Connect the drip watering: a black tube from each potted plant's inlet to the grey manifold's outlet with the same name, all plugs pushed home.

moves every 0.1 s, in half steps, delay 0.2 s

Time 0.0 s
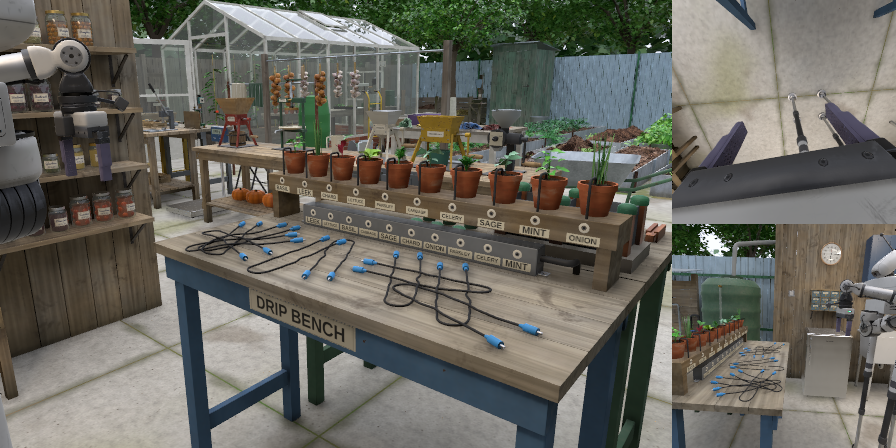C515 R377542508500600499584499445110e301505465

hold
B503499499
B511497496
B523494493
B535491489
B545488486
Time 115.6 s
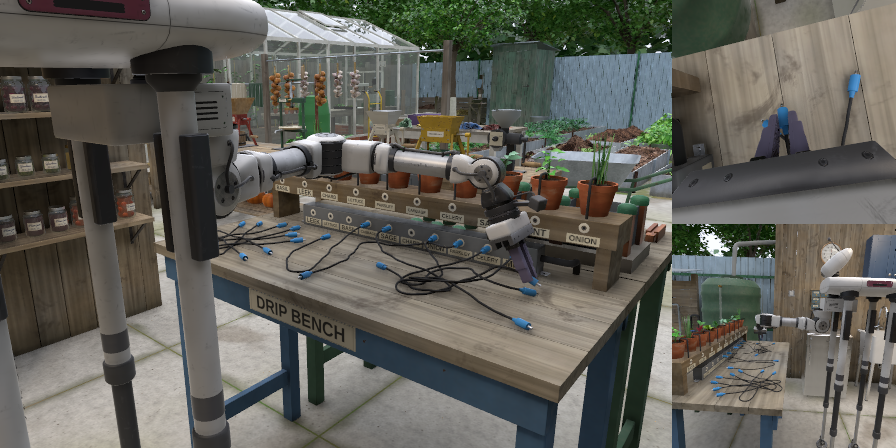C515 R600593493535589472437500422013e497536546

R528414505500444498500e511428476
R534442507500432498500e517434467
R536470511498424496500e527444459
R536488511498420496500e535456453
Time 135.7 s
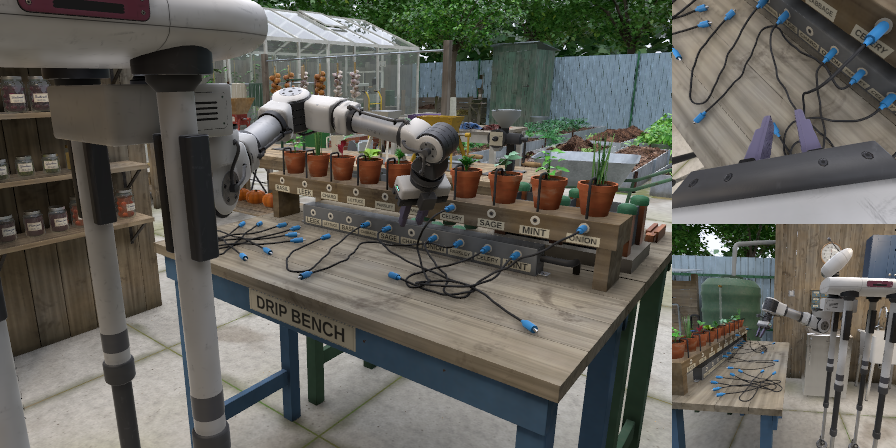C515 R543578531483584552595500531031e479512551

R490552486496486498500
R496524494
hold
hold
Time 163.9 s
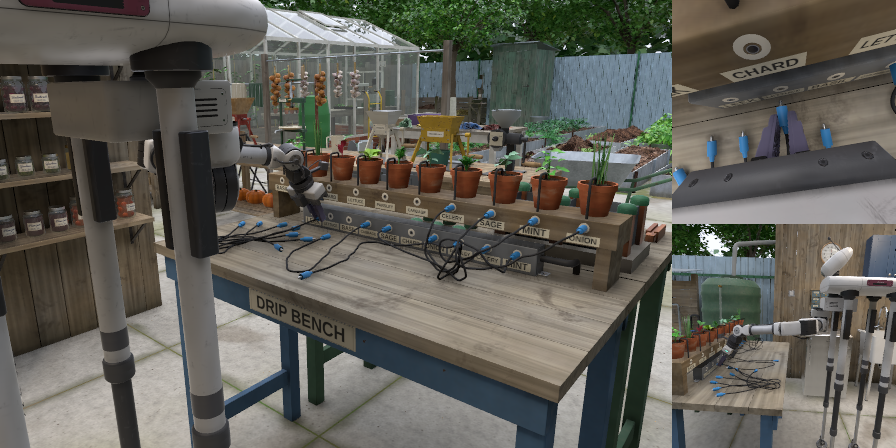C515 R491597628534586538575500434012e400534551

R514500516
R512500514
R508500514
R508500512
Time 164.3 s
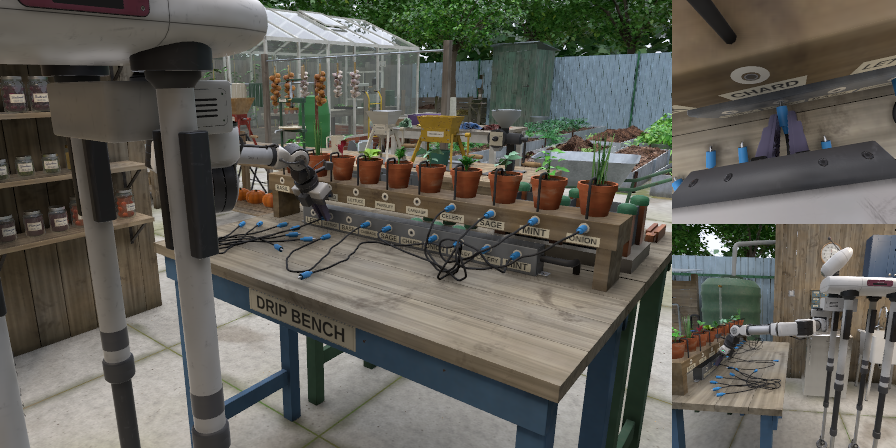C515 R494597630534586539575500434012e403535553

hold
hold
R510502516
R515504520
R519504523
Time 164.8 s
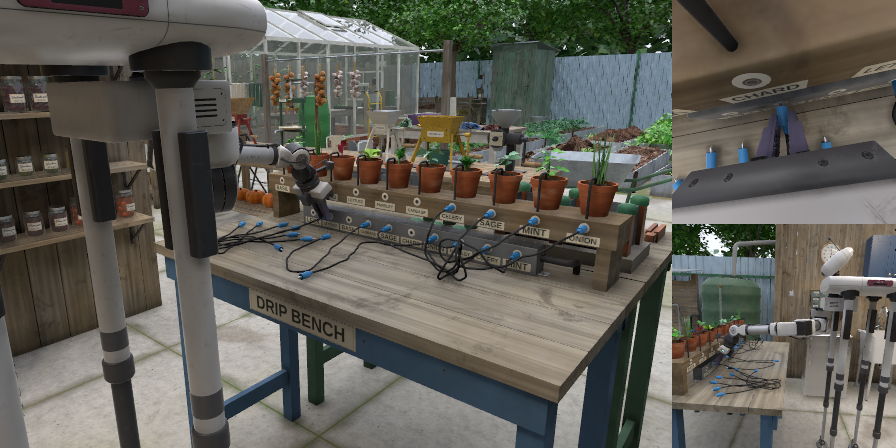C515 R495597631533586538575500434012e404535554

R519504525
hold
R517502524506498496500
hold
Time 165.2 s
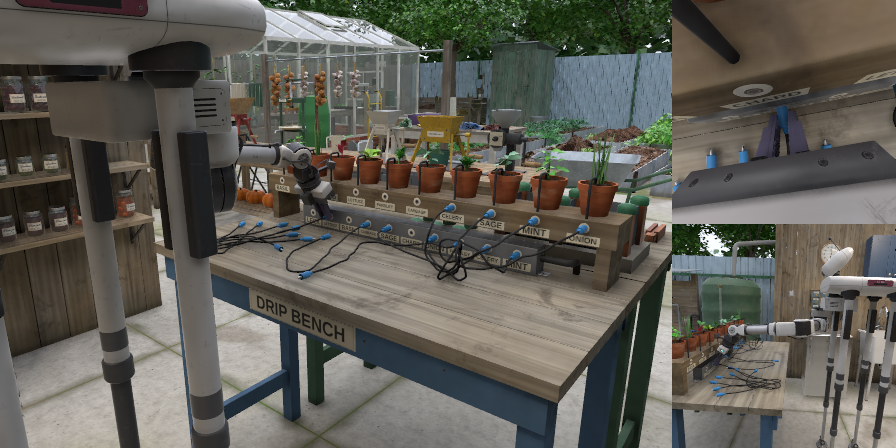C515 R496597632533587538575500434013e406536554

R515502522
R506502512e496498498
R498500500e488494494
R496500498
hold
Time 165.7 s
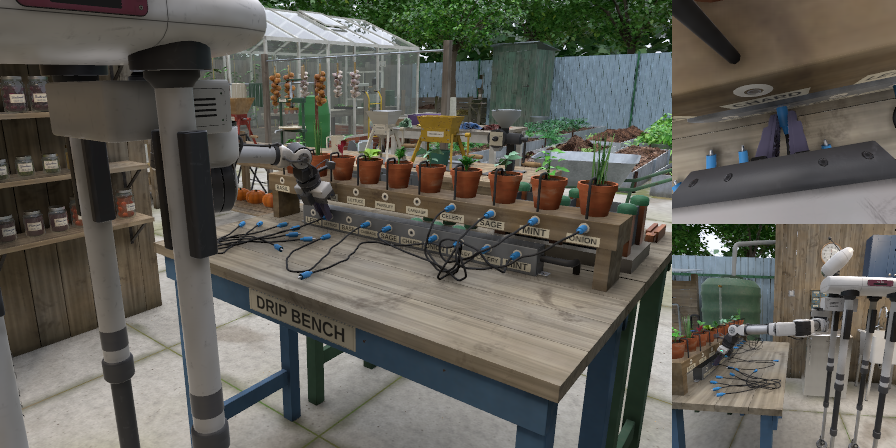C515 R496597632533586538576500435012e406536554

hold
R498500498500500500519
hold
hold
hold
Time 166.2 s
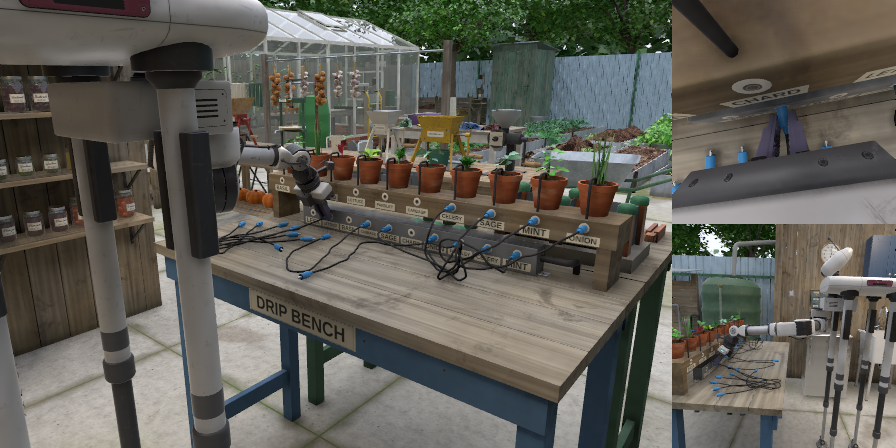C515 R496598632534585540576500435012e404535554

hold
hold
hold
hold
R496494496
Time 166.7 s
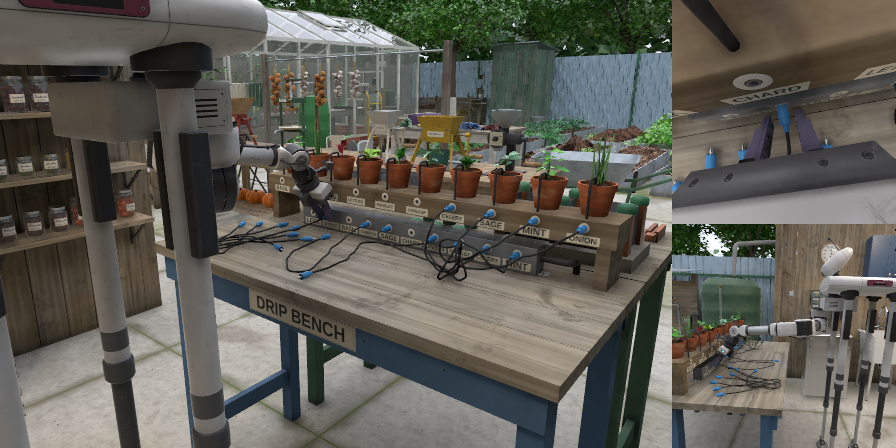C515 R495598631534585540576500435031e404535553

R490486490
R478476485
R463470483498502500500
R438472492498506502500e457486473
R416484503498508502500e451492467
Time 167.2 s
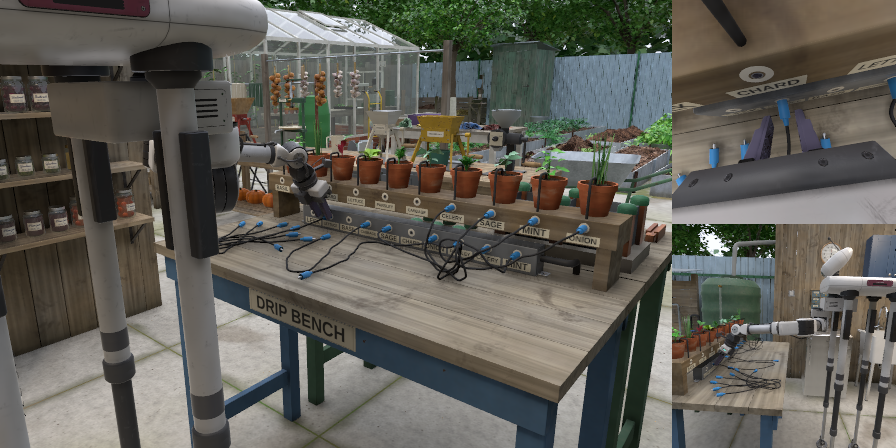C515 R493595630534585540576500435031e401534552

R408502511498510502500e451512467
R412516517498510502500e461520473
R434524514498508502500
R460524509
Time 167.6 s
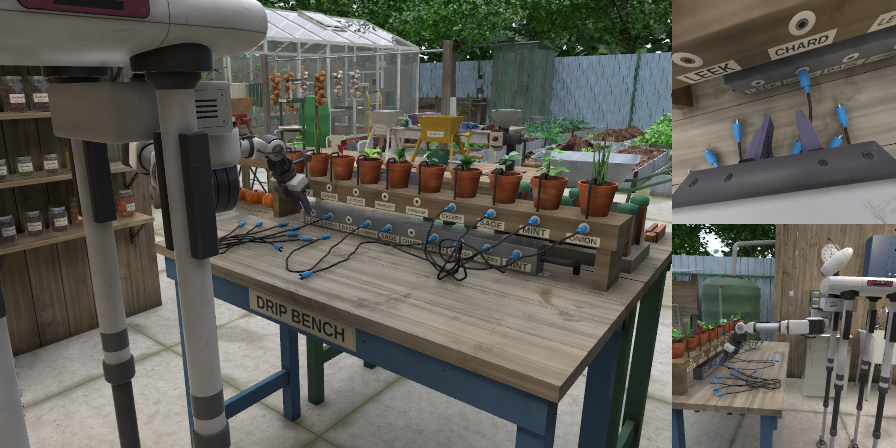C515 R477591630535586537572500431031e391533545

R482512505
R494504502500500500500
R500500500
hold
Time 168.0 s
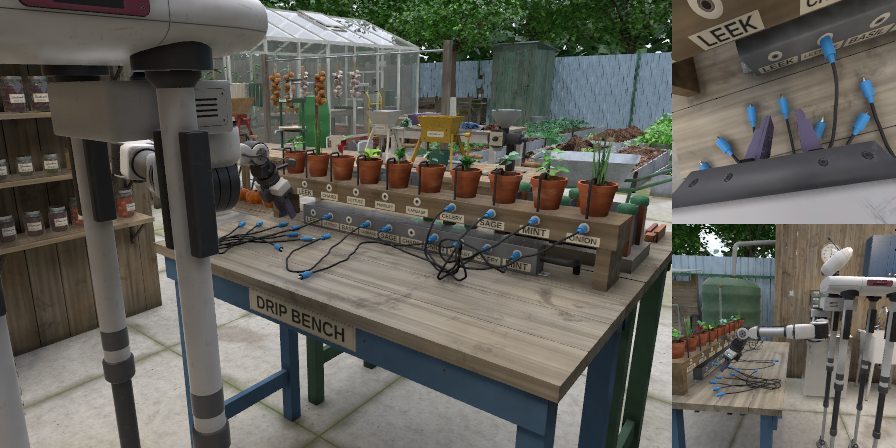C515 R467595632536587535569500428031e387537543

hold
R506512506
R510528510500498500500
R514542514
R514546516500498500500
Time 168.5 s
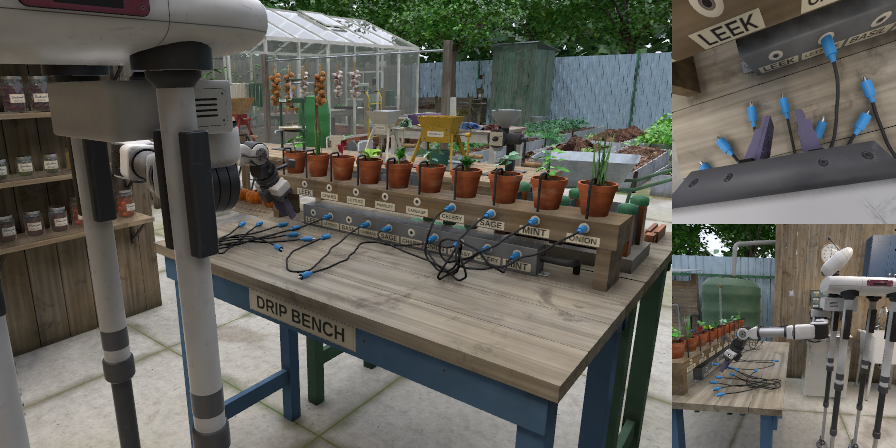C515 R467596632536587535569500428031e388537543

R512538514e516514512
R506526508
R502510504
R502504500
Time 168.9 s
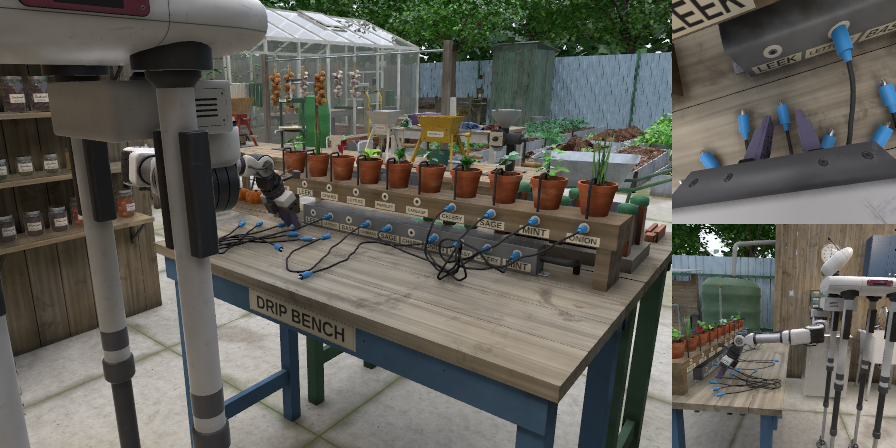C515 R470605635536587535570500429031e391542546

hold
R500500500500500500469
hold
hold
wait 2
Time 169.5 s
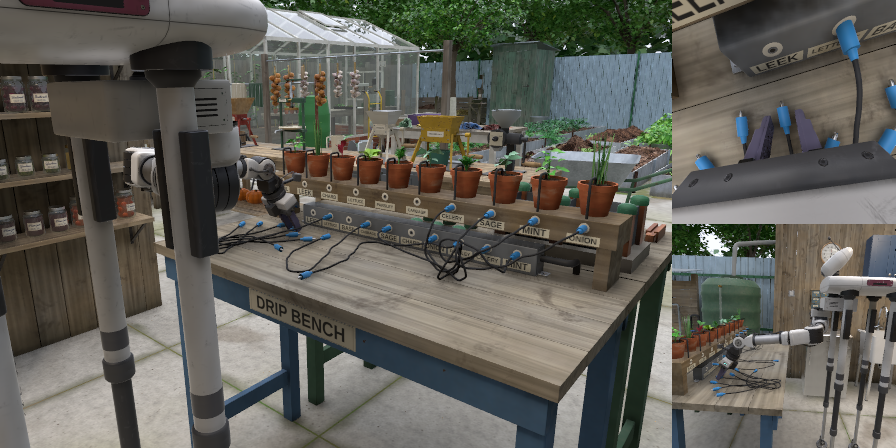C515 R470607636536587535570500429031e392542546

hold
hold
hold
R500492500
R500480498
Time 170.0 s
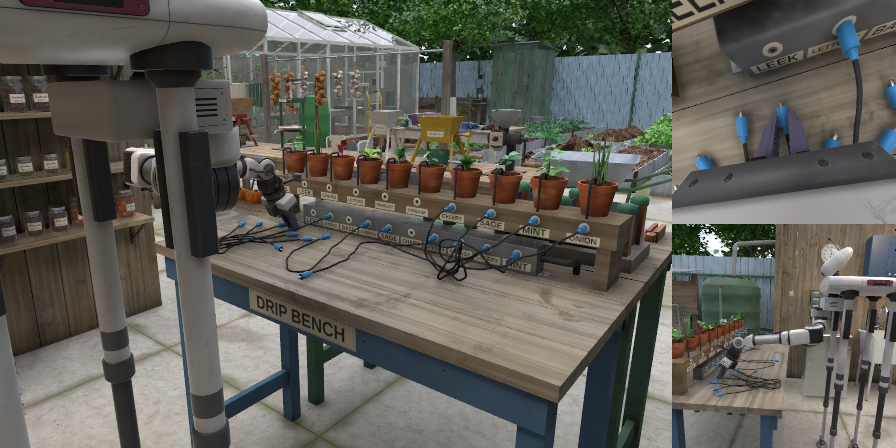C515 R470607636536587535570500429013e392542546

R500458496500498500500
R500442496500496500500
R502446496500494500500e498464498
R506464500500494500500
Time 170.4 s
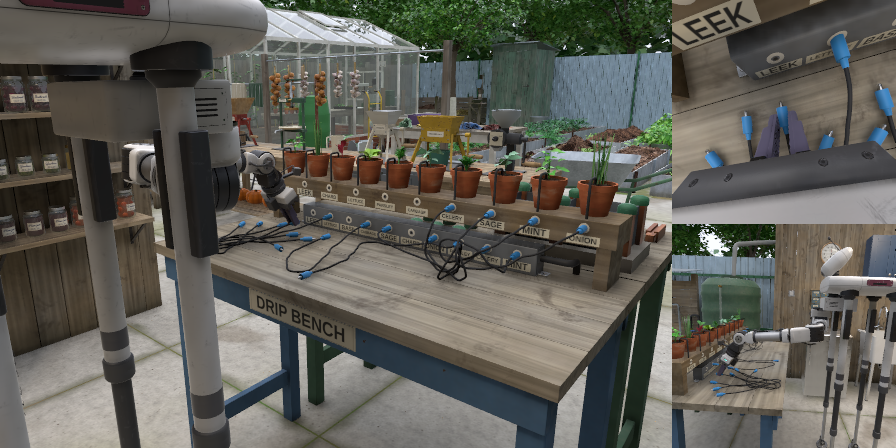C515 R470600635535587536571500430013e391540546

R514490510500494500500
R521510517500494500500
R521518519
R514514516
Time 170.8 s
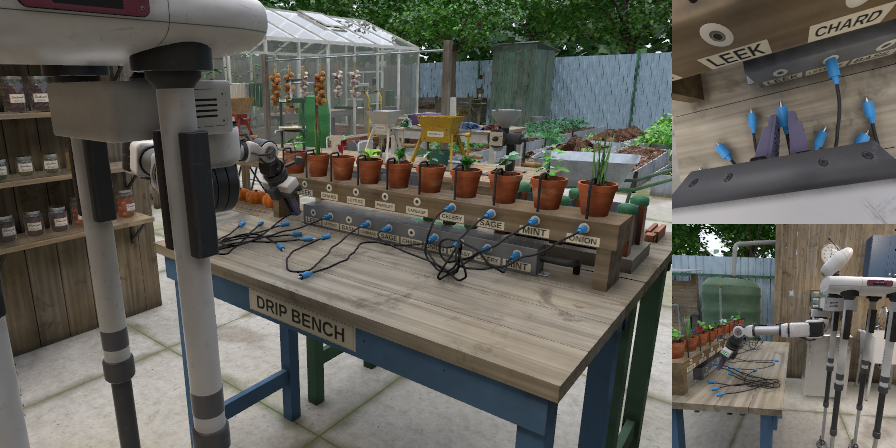C515 R472595636533587537574500433013e392535546

hold
R500502502
R500500500
hold
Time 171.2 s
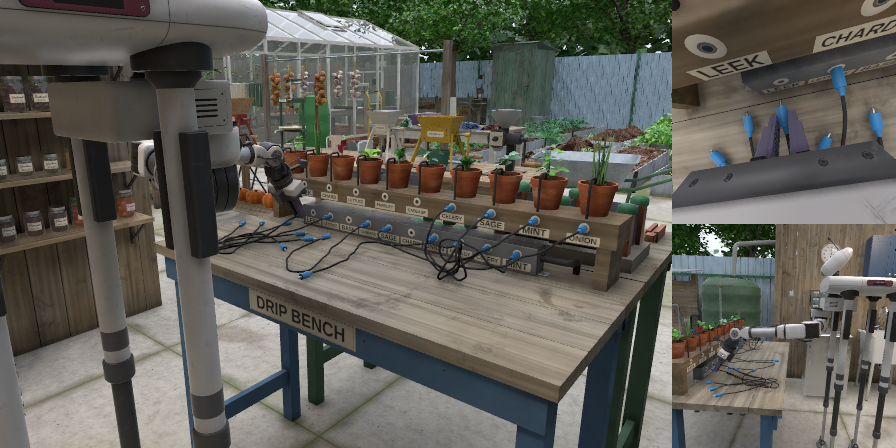C515 R475597639533587538575500434013e396537549

hold
hold
hold
hold
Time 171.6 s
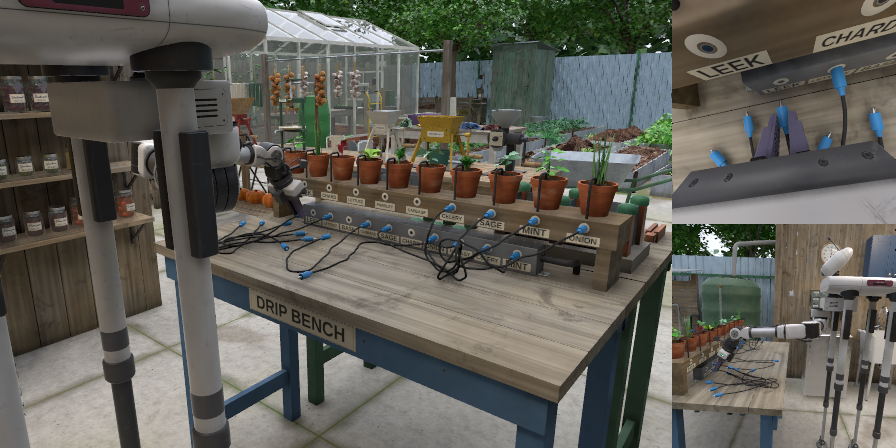C515 R475597639533587538575500434013e396537549

hold
hold
hold
hold
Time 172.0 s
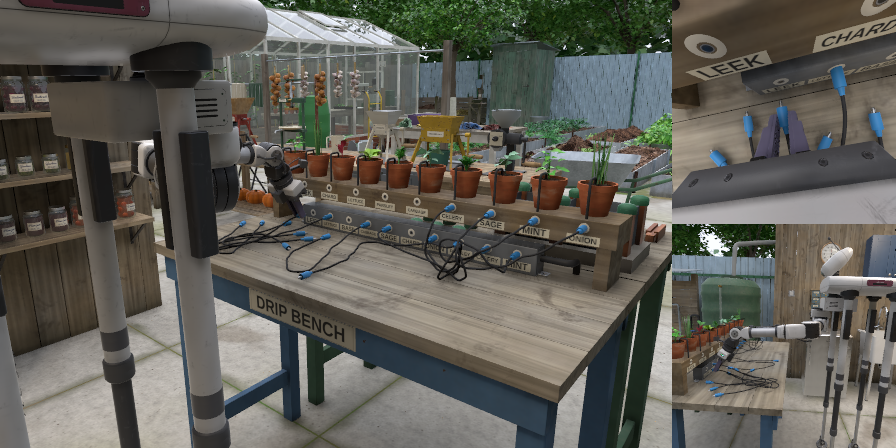C515 R475597639533587538575500434013e396537549

R510500506
R518500511500498500500
R522500513
R518498515
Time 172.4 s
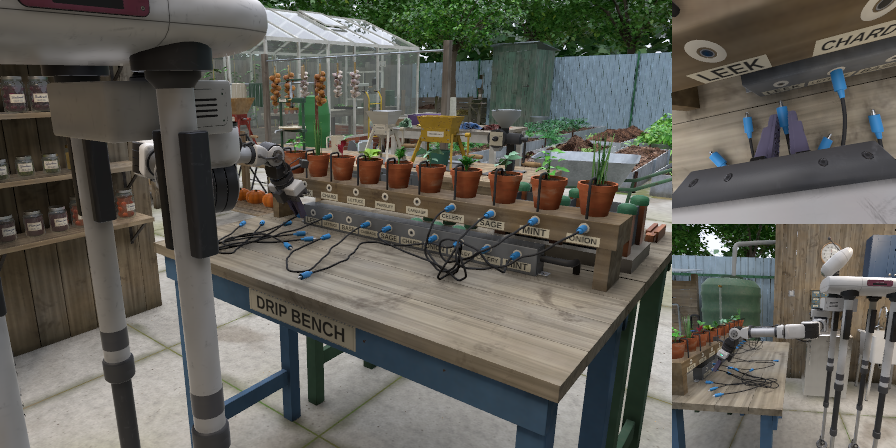C515 R476597639533587537575500434013e397537549

R516498516
R512500516e518494509
R512500514
R508500514
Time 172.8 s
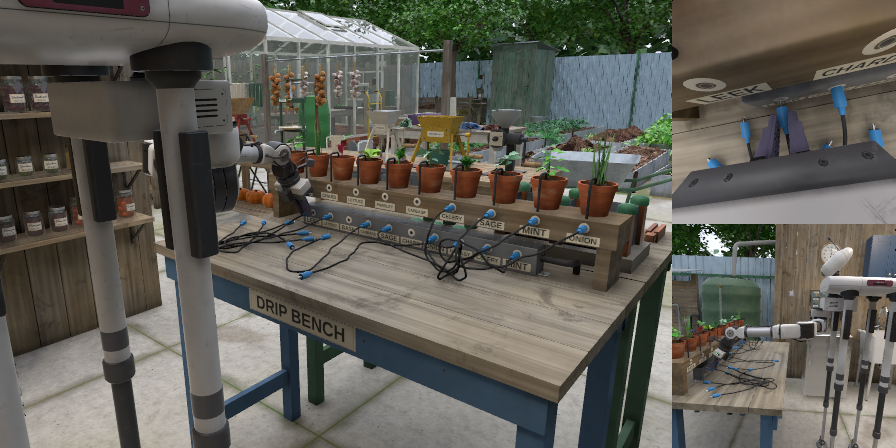C515 R480597642533587538575500434013e401538552

R508500512
hold
hold
R510502516
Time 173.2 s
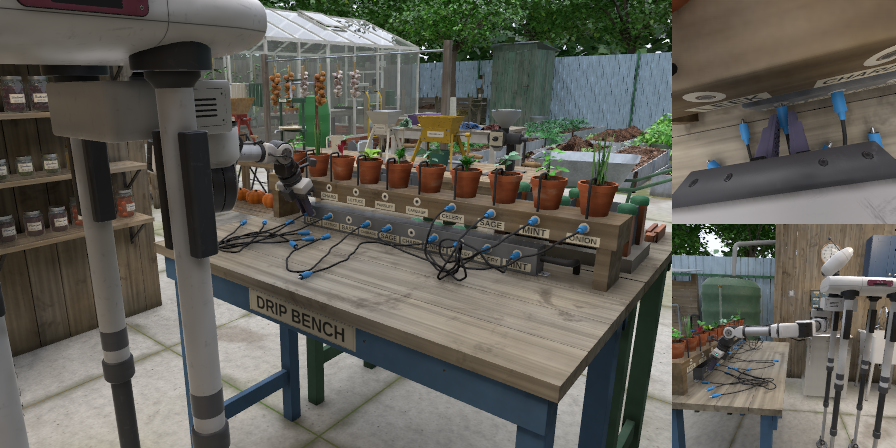C515 R481597643532588536575500434013e404537553

R515502522
R519502523
R521502525
hold
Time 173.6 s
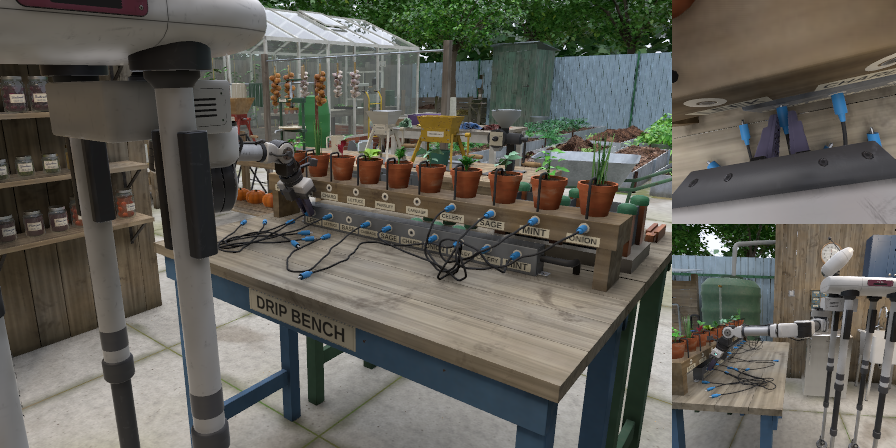C515 R482597644532588536575500434013e405537554

R517502524
hold
R515502520
R506500510
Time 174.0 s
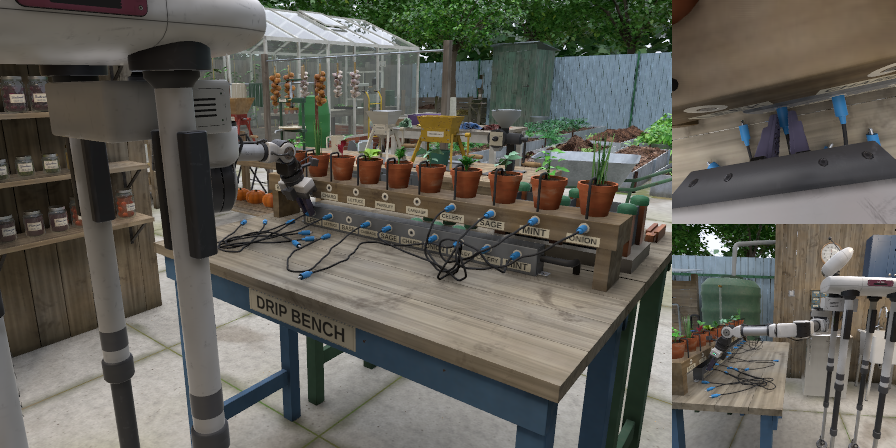C515 R482597644531588535575500434013e406537555

R498500500
R498500498
hold
hold
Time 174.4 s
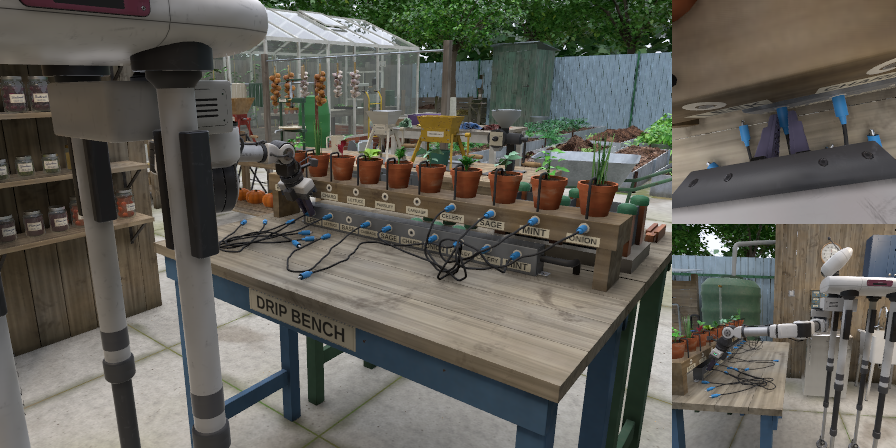C515 R482597644532587537575500434013e405537554

R498498500500500498518
hold
hold
hold
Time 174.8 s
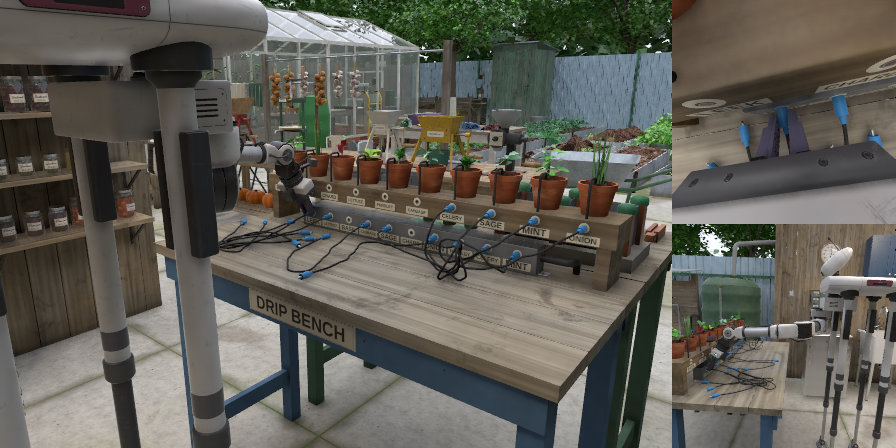C515 R482597644533587537575500434013e404538554

hold
hold
hold
hold
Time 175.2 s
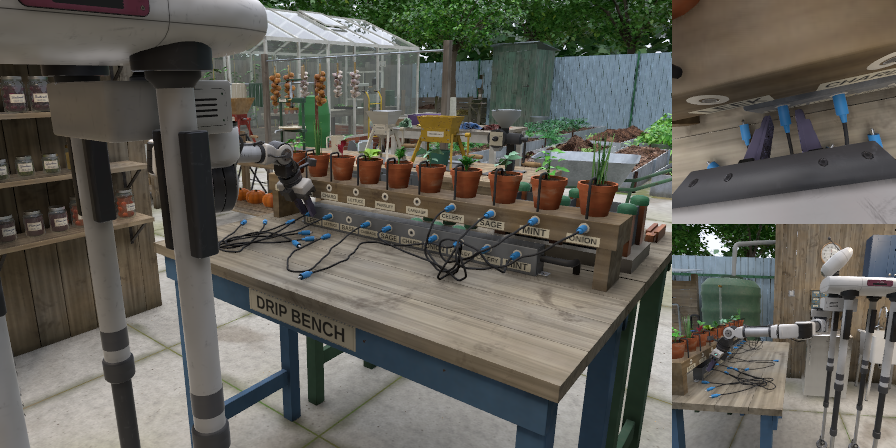C515 R481597644533587538575500434031e404538553

R498494496
R492488490
R485478478500502500500
R483472464500508500500e467476481
R486474446500524500500
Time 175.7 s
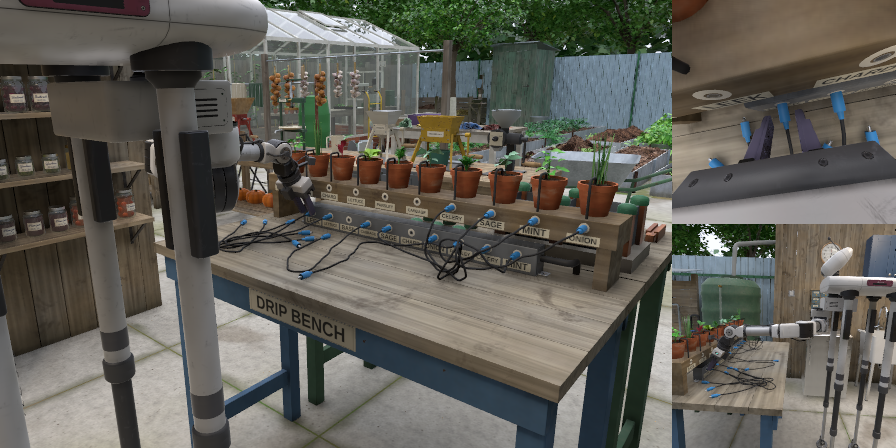C515 R481596643533587538575500434031e402537553

R490482426500538502500
R497494408500554500500
R503504396498566500500
R505516400498566500500e465528473
